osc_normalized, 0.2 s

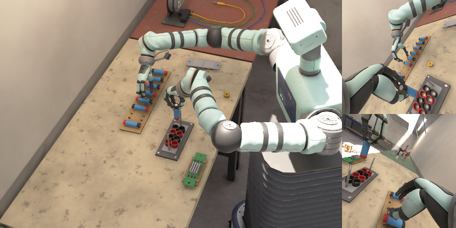R 557 -296 107, -11 30 -95, 65 74 16, 32, tips 13 17 104, 17 61 105, 4 62 106. L 467 -131 182, -1 1 -100, -71 70 1, 13, tips 12 -25 104, 20 -51 106, 3 -50 105. Base. Camera 624 1115 1422, -8 -70 -71, -99 15 -5

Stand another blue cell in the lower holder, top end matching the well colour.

[0.149, -0.043, -0.190, -0.278, -0.144, 0.238, 0.20, 0.000, 0.000, 0.000, 0.000, 0.000, 0.000, 0.000, 0.000, 0.000, 0.028, 0.101, -0.051, 0.010, 0.008, 0.000, 1.00, 0.000, 0.000, 0.000, 0.000, 0.000, 0.000, 0.000, 0.000, 0.000, 0.000, 0.000, 0.000]
